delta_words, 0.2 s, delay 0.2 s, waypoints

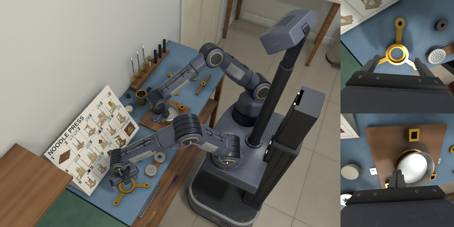R -47 1224 856, 10 98 18, 47 -20 86, 2. L -205 1226 514, 0 100 0, 85 0 53, 100. Base. Camera 2077, -1 81 59, 100 1 0

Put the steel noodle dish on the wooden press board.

R left 1 down 16 away 1 tipaway 0 close 1 L left 1 away 1 ccw 1 B501500500
